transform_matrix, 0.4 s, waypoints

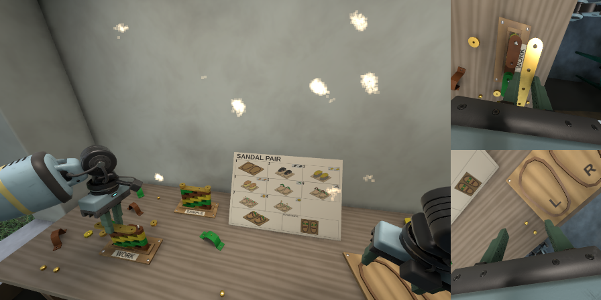R 425 -299 180, 23 -13 -96, -52 -86 -1, 66. L 446 396 151, -15 -1 -99, -99 -1 15, 21. Base. Camera 194 15 548, 89 15 -43, 16 -99 0
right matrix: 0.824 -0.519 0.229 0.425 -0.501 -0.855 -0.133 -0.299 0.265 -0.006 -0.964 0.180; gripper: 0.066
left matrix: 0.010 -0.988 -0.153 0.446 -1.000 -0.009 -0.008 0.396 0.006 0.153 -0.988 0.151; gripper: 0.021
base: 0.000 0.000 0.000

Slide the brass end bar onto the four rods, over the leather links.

right matrix: 0.824 -0.519 0.229 0.425 -0.501 -0.855 -0.133 -0.299 0.265 -0.005 -0.964 0.180
left matrix: 0.010 -0.988 -0.152 0.447 -1.000 -0.009 -0.006 0.398 0.005 0.152 -0.988 0.150; gripper: 0.000
